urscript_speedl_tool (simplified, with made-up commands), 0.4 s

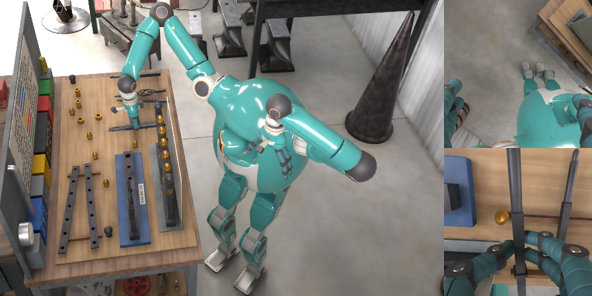R -274 1494 1480, 8 100 2, -29 1 96, 5, tips 0 -10 144, 12 12 146, -12 12 146. L 211 1170 1031, 0 100 0, -78 0 63, 126, tips 0 75 145, 12 -74 147, -12 -74 147. Base. Camera 2446, 4 73 68, 100 -6 0

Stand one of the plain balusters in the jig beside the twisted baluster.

right: speedl(in_tool([0.094, -0.003, -0.042, 0.07, 0.38, -0.56]), a=5)
right: rq_move(255)
right: set_thumb([0.000, 0.000, 0.000])
right: set_index([0.000, 0.000, 0.000])
right: set_middle([0.000, 0.000, 0.000])
left: speedl(in_tool([0.000, 0.000, 0.000, 0.00, 0.00, 0.00]), a=5)
left: rq_move(0)
left: set_thumb([0.000, 0.000, 0.000])
left: set_index([0.000, 0.000, 0.000])
left: set_middle([0.000, 0.000, 0.000])
set_base([0.000, 0.000, 0.000])
